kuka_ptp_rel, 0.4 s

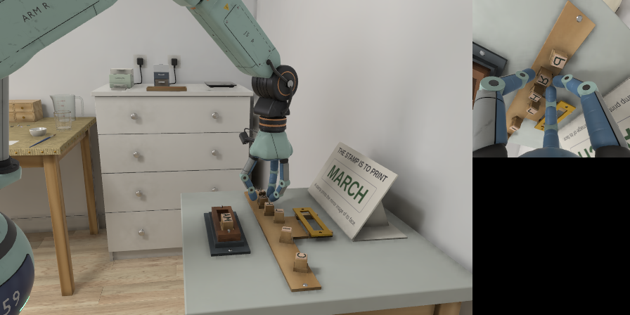R joints -36 41 84 -8 47 24, 445 336 39, 0 0 -100, 96 28 0, 23, tips 0 -36 147, 10 6 147, -10 6 146. Torso joints 239. Base. Camera 428 -441 351, -7 96 -28, 100 8 2

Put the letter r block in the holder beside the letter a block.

PTP_REL {A1 0.04, A2 0.43, A3 0.03, A4 -0.07, A5 -0.46, A6 0.06}
GRIP(20.9)
SET_thumb({thumb_x 0.0, thumb_y 3.3, thumb_z 0.5})
SET_index({index_x -1.3, index_y -0.9, index_z 0.0})
SET_middle({middle_x 1.3, middle_y -0.9, middle_z 0.0})
